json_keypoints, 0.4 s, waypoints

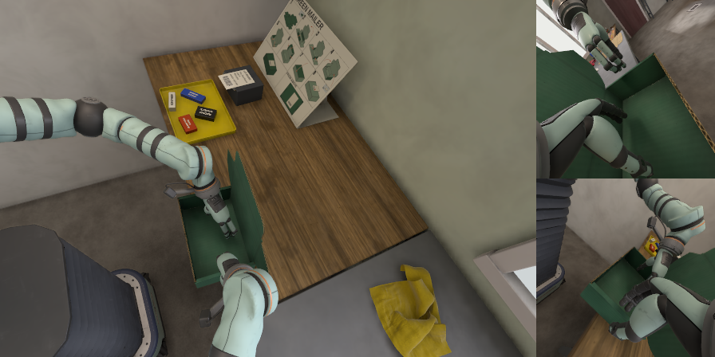R 499 -129 880, -5 -12 -99, 10 99 -13, 28, tips 12 19 104, 17 60 106, 4 60 105. L 532 20 832, 0 0 -100, -35 94 0, 75, tips 13 4 104, 18 -83 106, 3 -83 105. Base. Camera 446 -250 1557, 32 42 -85, 90 -41 14
{"right": {"points": [504.5, -114.3, 999.4, 496.3, -152.6, 883.5, 500.9, -105.0, 877.4], "thumb": [12.4, 19.1, 104.3], "index": [17.4, 60.0, 105.5], "middle": [3.6, 59.9, 105.0]}, "left": {"points": [532.1, 20.0, 952.0, 515.4, 64.3, 832.0, 548.9, -24.3, 832.0], "thumb": [12.7, 4.2, 104.3], "index": [18.0, -83.1, 105.7], "middle": [3.5, -83.1, 105.1]}, "base": [0.0, 0.0, 0.000]}

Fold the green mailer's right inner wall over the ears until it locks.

{"right": {"points": [515.1, -115.5, 993.7, 506.6, -153.9, 877.8, 511.2, -106.3, 871.8], "thumb": [12.3, 19.1, 104.3], "index": [17.4, 59.9, 105.5], "middle": [3.6, 59.7, 105.0]}, "left": {"points": [533.1, 34.3, 1006.0, 517.6, 84.2, 887.9, 545.7, -6.9, 884.2], "thumb": [12.5, 5.5, 104.2], "index": [18.1, -83.3, 105.7], "middle": [3.2, -82.9, 105.4]}, "base": [-0.1, 0.1, 0.000]}
